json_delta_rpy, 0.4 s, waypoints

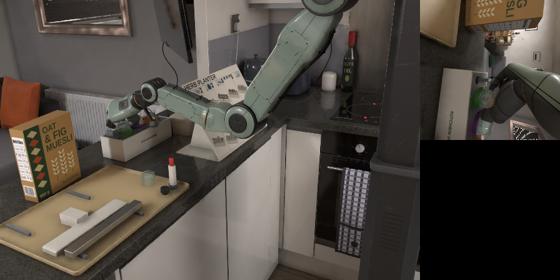R 838 -78 117, 48 -58 -65, 77 63 1, 36, tips 19 18 149, 19 94 150, 8 52 82, -13 49 72. Base. Camera -173 976 603, 48 -80 -37, -86 -50 -4

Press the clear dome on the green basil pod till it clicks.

{"arm": {"position": {"x": 0.2, "y": -0.1, "z": 3.0}, "grip": 0.32, "thumb": {"thumb_x": 1.0, "thumb_y": -0.3, "thumb_z": 0.0}, "index": {"index_x": 0.0, "index_y": 0.6, "index_z": 0.0}, "middle": {"middle_x": -1.0, "middle_y": 0.7, "middle_z": 7.1}, "ring": {"ring_x": 0.0, "ring_y": -0.7, "ring_z": 6.9}}, "base": {"forward": 0.1, "left": 0.0, "turn_left": 0.0}}
